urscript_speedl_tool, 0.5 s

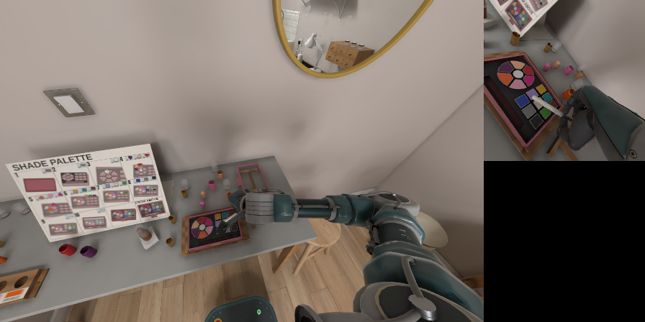R -12 566 276, 7 100 1, -54 3 84, 0, tips 18 36 106, 19 55 108, 6 45 64, -10 42 57, -22 41 52. Base. Camera 629, 0 72 69, 100 0 0

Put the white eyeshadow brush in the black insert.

speedl(in_tool([0.159, -0.059, 0.022, -0.01, -0.02, 0.54]), a=5)
rq_move(255)
set_thumb([0.000, 0.000, 0.000])
set_index([0.000, 0.000, 0.000])
set_middle([0.000, 0.000, 0.000])
set_ring([0.000, 0.000, 0.000])
set_little([0.000, 0.000, 0.000])
set_base([0.000, 0.000, 0.000])
